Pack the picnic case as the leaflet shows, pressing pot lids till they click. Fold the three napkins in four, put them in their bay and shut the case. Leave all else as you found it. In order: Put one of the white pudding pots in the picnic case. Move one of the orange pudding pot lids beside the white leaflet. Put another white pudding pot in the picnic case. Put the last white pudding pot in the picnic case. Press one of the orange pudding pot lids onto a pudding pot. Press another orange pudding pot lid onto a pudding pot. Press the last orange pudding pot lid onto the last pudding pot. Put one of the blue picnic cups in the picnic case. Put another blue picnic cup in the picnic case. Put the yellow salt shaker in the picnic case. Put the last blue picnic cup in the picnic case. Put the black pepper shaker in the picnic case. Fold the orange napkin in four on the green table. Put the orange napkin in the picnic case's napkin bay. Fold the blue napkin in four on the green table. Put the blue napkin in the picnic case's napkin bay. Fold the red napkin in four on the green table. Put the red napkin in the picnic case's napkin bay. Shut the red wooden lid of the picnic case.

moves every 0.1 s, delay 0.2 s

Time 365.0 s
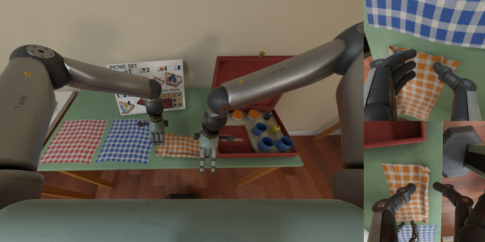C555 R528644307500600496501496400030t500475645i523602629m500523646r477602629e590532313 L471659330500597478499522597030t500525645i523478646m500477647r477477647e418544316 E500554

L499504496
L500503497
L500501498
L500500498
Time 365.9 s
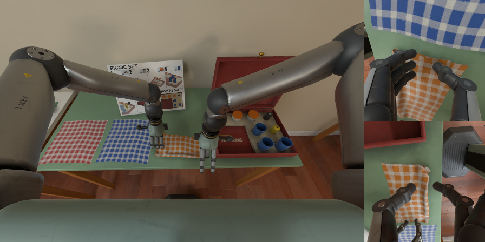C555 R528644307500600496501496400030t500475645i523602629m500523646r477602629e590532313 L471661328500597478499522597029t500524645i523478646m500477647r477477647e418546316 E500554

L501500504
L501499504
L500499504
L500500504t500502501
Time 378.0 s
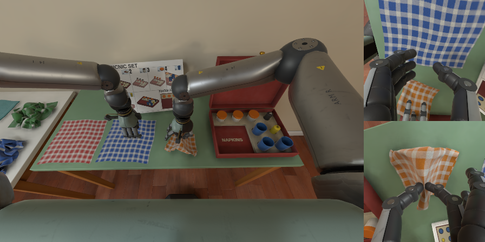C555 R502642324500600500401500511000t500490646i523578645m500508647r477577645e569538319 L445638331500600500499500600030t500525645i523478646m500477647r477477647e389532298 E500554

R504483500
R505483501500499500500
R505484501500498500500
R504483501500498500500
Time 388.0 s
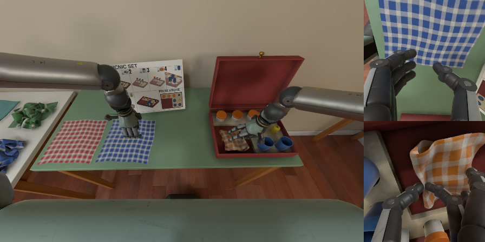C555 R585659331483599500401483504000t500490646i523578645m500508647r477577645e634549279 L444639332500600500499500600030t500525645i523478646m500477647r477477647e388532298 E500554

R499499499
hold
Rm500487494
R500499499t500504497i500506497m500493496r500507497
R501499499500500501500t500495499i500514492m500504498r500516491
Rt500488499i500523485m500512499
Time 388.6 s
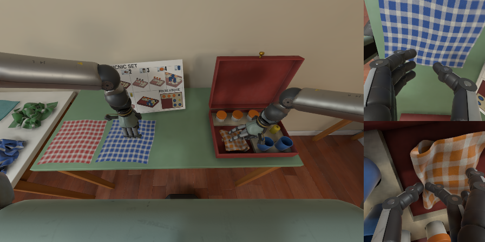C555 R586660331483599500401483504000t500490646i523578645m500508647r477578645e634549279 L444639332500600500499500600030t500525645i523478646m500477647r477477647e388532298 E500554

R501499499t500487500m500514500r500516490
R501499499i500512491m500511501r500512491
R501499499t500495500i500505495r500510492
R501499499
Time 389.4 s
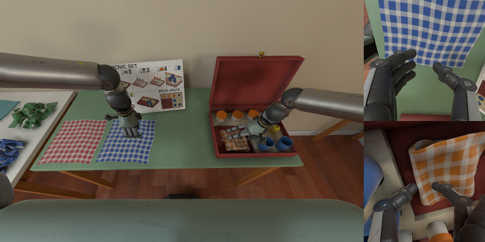C555 R587660331482598500402482504026t500478645i523602629m500521646r477603629e635549278 L444639332500600500499500600030t500525645i523478646m500477647r477477647e388532298 E500554

R501499499
R501499499
hold
hold
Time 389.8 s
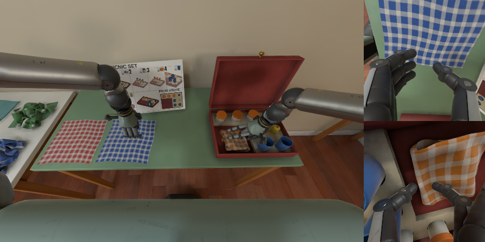C555 R588660331482598500402482504026t500478645i523603629m500521646r477603629e635549278 L444639332500600500499500600030t500525645i523478646m500477647r477477647e388532298 E500554

hold
R502498499
R504496499500500499500
R504493499
R503490499500500498500
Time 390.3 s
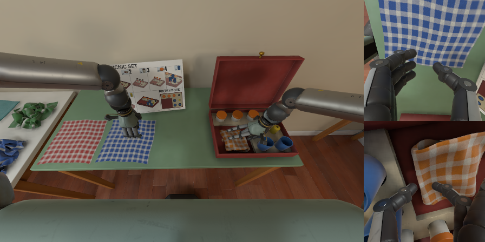C555 R588659331482598500402482504025t500478644i523602630m500521646r477603629e635549278 L444639332500600500499500600030t500525645i523478646m500477647r477477647e388532298 E500554

R500484499500500497500
R497479499500500496500
R496478499500500495500
R494477499500499495500e494487508
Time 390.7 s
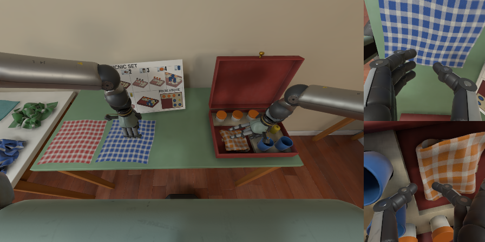C555 R589654331486599500401486504025t500478645i523602630m500521646r477603629e636546277 L444639332500600500499500600030t500525645i523478646m500477647r477477647e388532298 E500554

R488477498500496495500
R482478496500494495500
R479479496501493495500
R480480496500493495500
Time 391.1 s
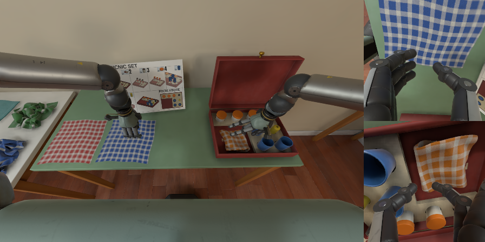C555 R586644331493600500400493500025t500478645i523602630m500521646r477603629e633541280 L444639332500600500499500600030t500525645i523478646m500477647r477477647e388532298 E500554

R484484497500495497500
R489488497500496498500
R495494497
R498498499
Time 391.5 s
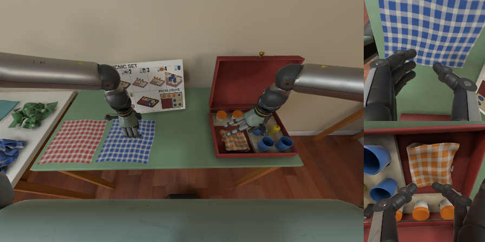C555 R579637330499600500400499491025t500478645i523602630m500521646r477603629e630537284 L444639332500600500499500600030t500525645i523478646m500477647r477477647e388532298 E500554

hold
hold
R502504499500501500500t500501500m500498500
R506510499500502500500t500504499i500499501m500493498r500497503
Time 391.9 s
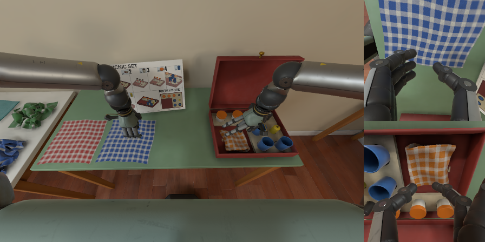C555 R578636330500600500400500490025t500478645i523602630m500521646r477603629e629537285 L444639332500600500499500600030t500525645i523478646m500477647r477477647e388532298 E500554

R510516499500503500500t500501500i500501499m500498500r500500501
R512520498500503500500m500501500
R512521498501503500500t500499501i500501499m500503501r500501499e503508498
R512522498501504500500e502507499
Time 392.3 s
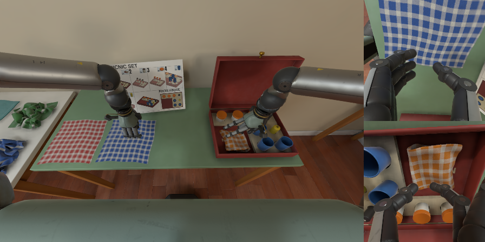C555 R582643330500600500400500494021t500480644i523602630m500518646r477602630e631540284 L444639332500600500499500600030t500525645i523478646m500477647r477477647e388532298 E500554

R510519499500503500500
R507516499500502500500i500502498
R503513499r500502498
R501512499e498511503
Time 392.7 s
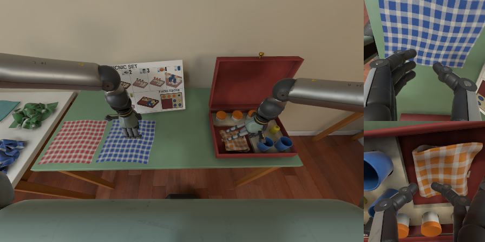C555 R586652329500600500400500498023t500479645i523601631m500520646r477601631e631544283 L444639332500600500499500600030t500525645i523478646m500477647r477477647e388532298 E500554

R500511499e498512503
R500511498e499511502
R500509499
R500507499
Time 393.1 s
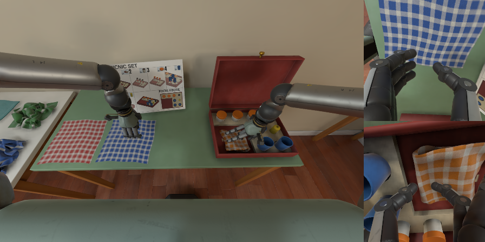C555 R586657329500600500400500498023t500479645i523601631m500520646r477601631e631548284 L444639332500600500499500600030t500525645i523478646m500477647r477477647e388532298 E500554

R499505499
R499504499
R499504499
R499504499
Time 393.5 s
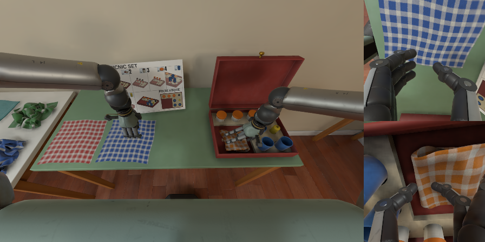C555 R586660329500600500400500498023t500479645i523601631m500520646r477601631e631549284 L444639332500600500499500600030t500525645i523478646m500477647r477477647e388532298 E500554

hold
R500501499
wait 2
Rt500502500i500502498m500500501r500502498
Rt500506500m500496501
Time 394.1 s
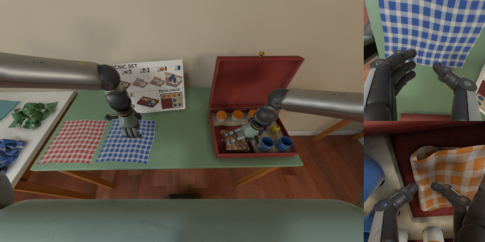C555 R586661330500600500400500498023t500479645i523601631m500519646r477601631e631550285 L444639332500600500499500600030t500525645i523478646m500477647r477477647e388532298 E500554

hold
Rt500506499i500502498m500495500
Rt500506500m500494500
Rt500506500m500494500
Rm500495500
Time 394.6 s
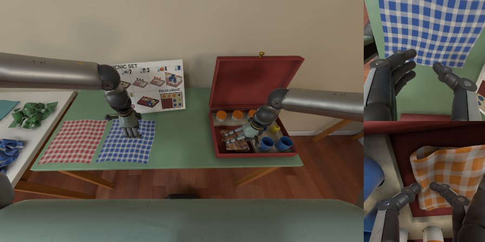C555 R586661330499600500400499498014t500484645i523600631m500516647r477600631e631550285 L444639332500600500499500600030t500525645i523478646m500477647r477477647e388532298 E500554

Rt500505500m500495500
Rt500506500m500499500
Rt500506500
Rt500506500
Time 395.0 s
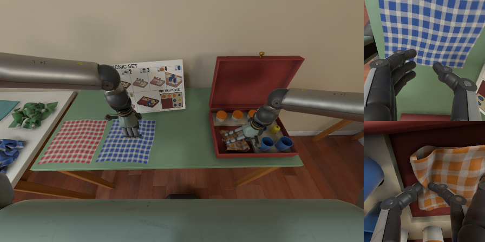C555 R586661330499600500400499498006t500489646i523600631m500513647r477600631e631550285 L444639332500600500499500600030t500525645i523478646m500477647r477477647e388532298 E500554

Rt500506500
Rt500503499m500498499
Rt500506497i500501499m500492497r500501499
Rt500509495i500498502m500487495r500498502
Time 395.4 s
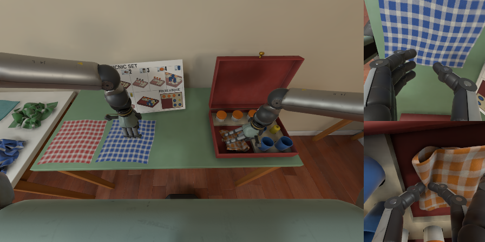C555 R586661330500600500400500498002t500493646i523600631m500514647r477600631e631550285 L444639332500600500499500600030t500525645i523478646m500477647r477477647e388532298 E500554

Ri500494505r500494505
Ri500493506r500493506
Ri500493505m500488496r500493505
Ri500494504r500494504
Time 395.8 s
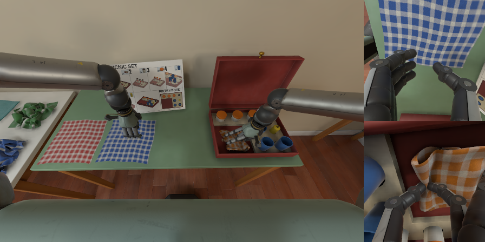C555 R586661330500600500400500498000t500494645i523596635m500512646r477596635e631550285 L444639332500600500499500600030t500525645i523478646m500477647r477477647e388532298 E500554

Ri500496503r500495503
Ri500494503r500494504
Ri500495503r500494504
Ri500497502r500495503
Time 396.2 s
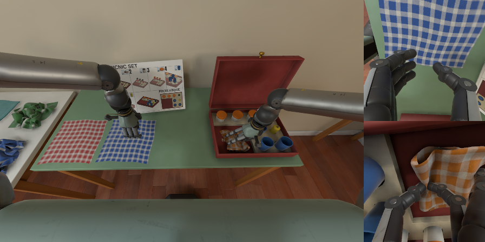C555 R586661330500600500400500498000t500494645i523587641m500512646r477588641e631550285 L444639332500600500499500600030t500525645i523478646m500477647r477477647e388532298 E500554

Ri500496502r500498501
Ri500497502
Ri500498501r500499500
Ri500498501r500498501
Ri500499500
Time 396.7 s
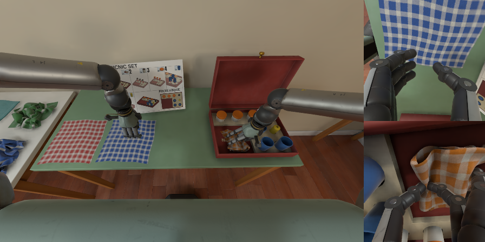C555 R586661330500600500400500498000t500494645i523583643m500512646r477583643e631550285 L444639332500600500499500600030t500525645i523478646m500477647r477477647e388532298 E500554

Rr500497501
Ri500498501
Ri500497501r500498501
Ri500496502r500497501
hold
Ri500497501
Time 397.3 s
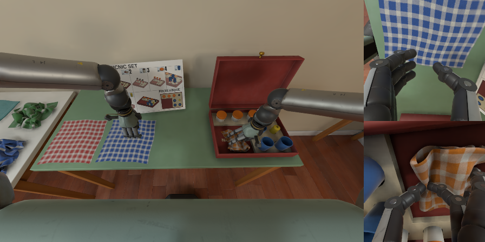C555 R586661330500600500400500498000t500494645i523581644m500512646r477580644e631550285 L444639332500600500499500600030t500525645i523478646m500477647r477477647e388532298 E500554

hold
R500499499
R499495499
R498490499
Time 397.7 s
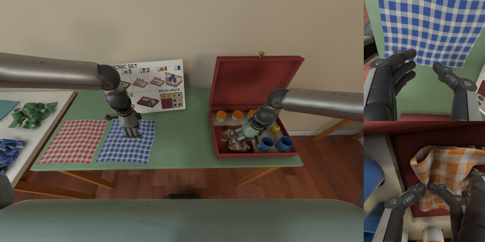C555 R586661330500600500400500498000t500494645i523579645m500511646r477578645e631550285 L444639332500600500499500600030t500525645i523478646m500477647r477477647e388532298 E500554

R498487499
R497486499
R497486499
R496487499
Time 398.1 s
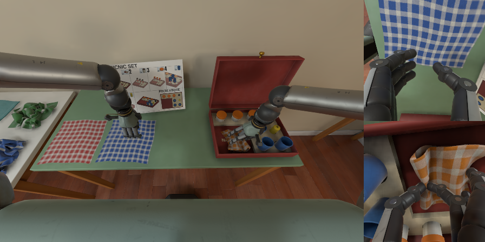C555 R585657329500600500400500498000t500494645i523578645m500511646r477578645e631548284 L444639332500600500499500600030t500525645i523478646m500477647r477477647e388532298 E500554

R495486499
R494484499
R493484499
R491484499
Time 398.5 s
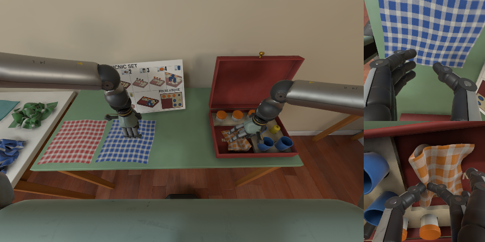C555 R583651329500600500400500498000t500494645i523578645m500511646r477578645e631546283 L444639332500600500499500600030t500525645i523478646m500477647r477477647e388532298 E500554

R491484499
R491484499
R491484499
R491484499e494489506
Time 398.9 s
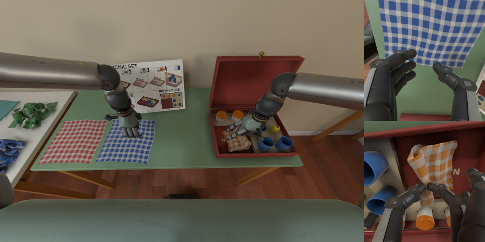C555 R580644329500600500400500498000t500494645i523578645m500511646r477578645e631543284 L444639332500600500499500600030t500525645i523478646m500477647r477477647e388532298 E500554

R490484499e494489506
R491484499
R491484499
R491484499e494488505
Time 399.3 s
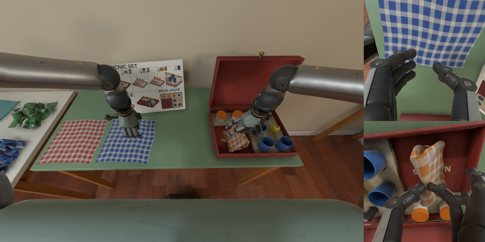C555 R576637329500600500400500498000t500494645i523578645m500511646r477578645e629539286 L444639332500600500499500600030t500525645i523478646m500477647r477477647e388532298 E500554

R489482499e492483506
R489480499e491483506
R488480499e492483505
R489481499e492482504
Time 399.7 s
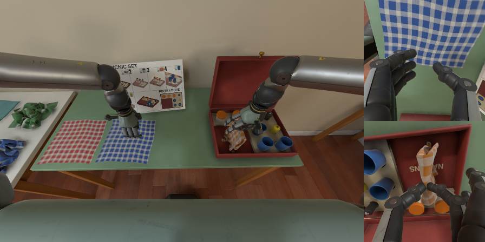C555 R572630329500600500400500498000t500494645i523578645m500511646r477578645e627533287 L444639332500600500499500600030t500525645i523478646m500477647r477477647e388532298 E500554

R489480499e491483504
R489480499
R490483499
R493488498
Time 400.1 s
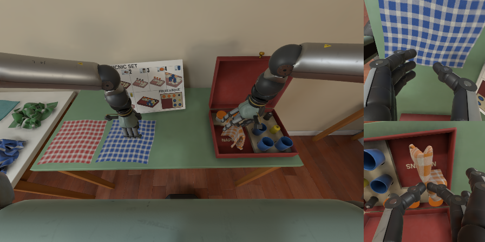C555 R567621329500600500400500499000t500494645i523578645m500511646r477578645e624526288 L444639332500600500499500600030t500525645i523478646m500477647r477477647e388532298 E500554

R497494498
R499497499
hold
hold
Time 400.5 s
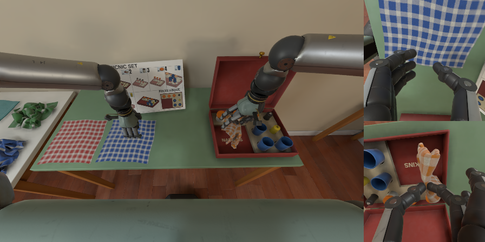C555 R565618329500600500400500499000t500494645i523578645m500511646r477578645e623525289 L444639332500600500499500600030t500525645i523478646m500477647r477477647e388532298 E500554

hold
hold
hold
hold
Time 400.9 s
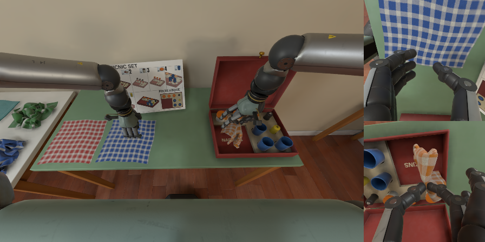C555 R565618329500600500400500499000t500494645i523578645m500511646r477578645e623525289 L444639332500600500499500600030t500525645i523478646m500477647r477477647e388532298 E500554

hold
hold
hold
hold
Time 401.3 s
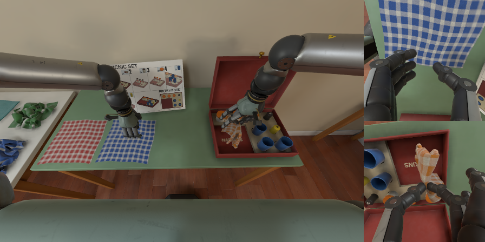C555 R565618329500600500400500499000t500494645i523578645m500511646r477578645e623525289 L444639332500600500499500600030t500525645i523478646m500477647r477477647e388532298 E500554

hold
hold
hold
hold
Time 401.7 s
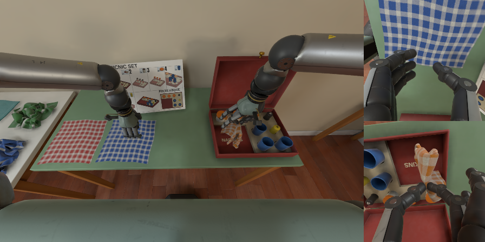C555 R565618329500600500400500499000t500494645i523578645m500511646r477578645e623525289 L444639332500600500499500600030t500525645i523478646m500477647r477477647e388532298 E500554

hold
hold
hold
hold
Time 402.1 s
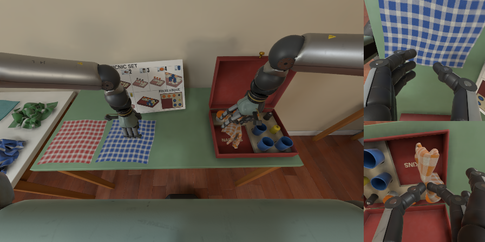C555 R565618329500600500400500499000t500494645i523578645m500511646r477578645e623525289 L444639332500600500499500600030t500525645i523478646m500477647r477477647e388532298 E500554

hold
hold
hold
hold
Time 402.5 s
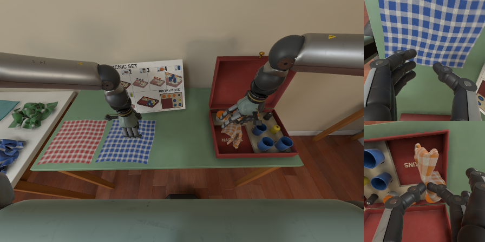C555 R565618329500600500400500499000t500494645i523578645m500511646r477578645e623525289 L444639332500600500499500600030t500525645i523478646m500477647r477477647e388532298 E500554

hold
hold
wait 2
R493499499
R485499499
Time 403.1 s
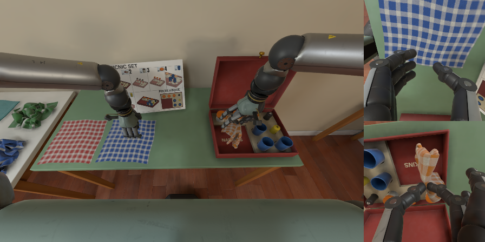C555 R565618329500600500400500499000t500494645i523578645m500511646r477578645e623525289 L444639332500600500499500600030t500525645i523478646m500477647r477477647e388532298 E500554

R478500499
R474500499500500501500e480491515
R472499498e477485514
R472498498e476489515
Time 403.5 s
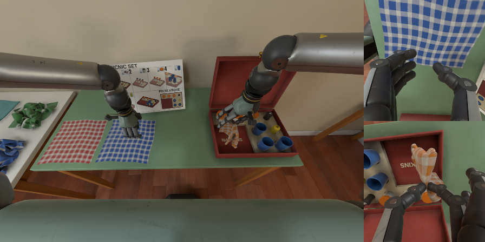C555 R558618329500600500400500499000t500494645i523578645m500511646r477578645e617522294 L444639332500600500499500600030t500525645i523478646m500477647r477477647e388532298 E500554

R472499498e477495516
R472500499e478498516
R472501499
R474502499
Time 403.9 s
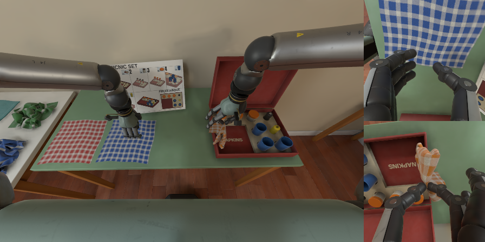C555 R546619329500600500400500499000t500494645i523578645m500511646r477578645e607519300 L444639332500600500499500600030t500525645i523478646m500477647r477477647e389532298 E500554

R477506499
R482509499
R488513498
R494516499500500501500
